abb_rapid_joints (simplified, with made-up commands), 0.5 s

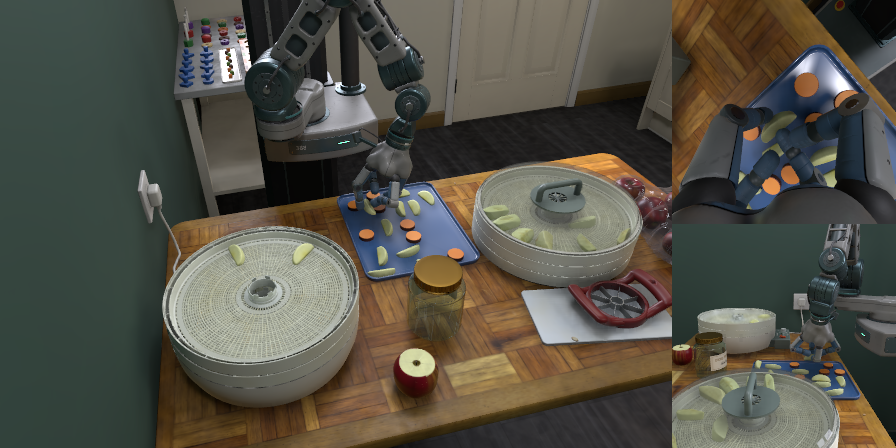R joints 22 -90 30 127 12 41 -33, 352 131 50, 3 -34 -94, -8 94 -34, 12, tips 0 -33 161, 20 0 125, 0 -2 148, -21 0 125. Torso joints 581. Base. Camera 1352 -114 772, -79 12 -60, 18 98 -5
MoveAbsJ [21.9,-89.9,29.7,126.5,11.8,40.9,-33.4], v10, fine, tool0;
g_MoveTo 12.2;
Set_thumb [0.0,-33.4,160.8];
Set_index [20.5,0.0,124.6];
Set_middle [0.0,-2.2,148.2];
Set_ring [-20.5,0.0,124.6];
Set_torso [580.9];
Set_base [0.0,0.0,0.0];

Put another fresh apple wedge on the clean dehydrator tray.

MoveAbsJ [21.9,-89.7,28.5,126.7,12.1,42.0,-34.1], v10, fine, tool0;
g_MoveTo 0.0;
Set_thumb [0.0,-29.9,159.7];
Set_index [20.5,0.0,124.5];
Set_middle [0.0,-6.2,145.2];
Set_ring [-20.5,0.0,124.5];
